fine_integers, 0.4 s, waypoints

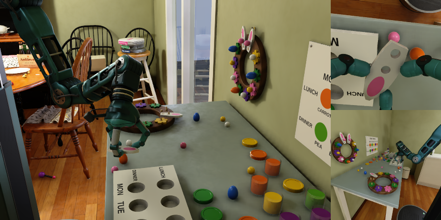R 403 -240 79, 0 0 -100, 27 96 0, 43, tips 0 -31 136, 25 15 136, -25 15 136. Base. Camera 516 -1037 521, 1 93 -37, 100 -2 -2
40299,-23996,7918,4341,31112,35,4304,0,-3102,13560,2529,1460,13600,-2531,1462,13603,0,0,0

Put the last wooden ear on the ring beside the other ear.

40301,-23940,7944,4320,31112,30,3961,0,-2847,13474,2453,1174,13509,-2530,1261,13498,22,1,2348
